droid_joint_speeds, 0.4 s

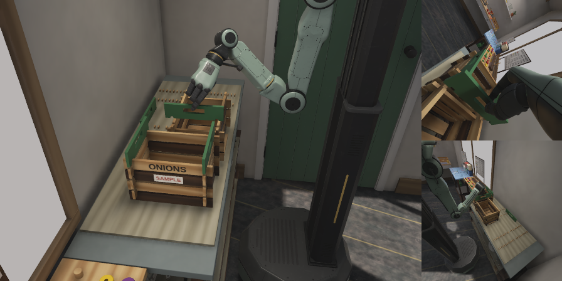R joints 1 0 137 43 -100 -72, 479 134 279, 46 8 -89, 9 99 13, 0, tips 19 46 148, 22 69 150, 8 52 80, -13 46 71. Torso joints 787. Base. Camera 273 1273 948, 10 -81 -58, -99 -12 -1

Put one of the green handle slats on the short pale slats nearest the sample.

[-0.03, -0.01, 0.00, -0.01, 0.01, -0.01, 1.00, 0.000, 0.000, 0.000, 0.000, 0.000, 0.000, 0.000, 0.000, 0.000, 0.000, 0.000, 0.000, 0.000, 0.000, 0.000, 0.000]
